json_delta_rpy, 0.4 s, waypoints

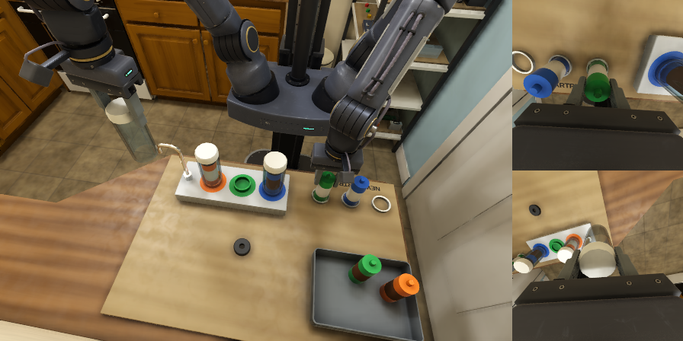R 488 -322 317, 0 0 -100, -16 -99 0, 56. L 410 111 92, 0 0 -100, 2 -100 0, 38. Base. Camera 814 -12 660, -58 -9 -81, -17 98 1

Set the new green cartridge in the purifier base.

{"right": {"position": {"x": 0.1, "y": 0.0, "z": 0.3}, "grip": 0.42}, "left": {"position": {"x": 0.5, "y": 0.0, "z": 12.3}, "rotation": {"roll": 0.0, "pitch": 0.1, "yaw": 0.0}, "grip": 0.26}}
